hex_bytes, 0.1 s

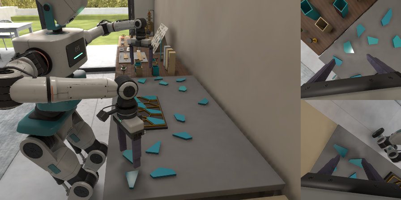R -74 506 576, 0 100 1, -54 0 84, 88. L -62 427 1387, 0 100 -1, 89 0 -45, 128. Base. Camera 568, 0 45 89, 100 0 0

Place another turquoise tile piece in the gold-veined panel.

84873784C80780C9294F3800800800800800800000800800800
